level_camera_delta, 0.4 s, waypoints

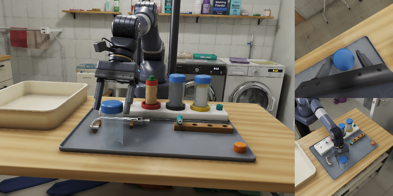R -88 204 603, -13 89 -43, -96 0 29, 75. Camera 318, 1 28 96, 100 -3 0

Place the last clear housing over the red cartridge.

R500500500499500500456
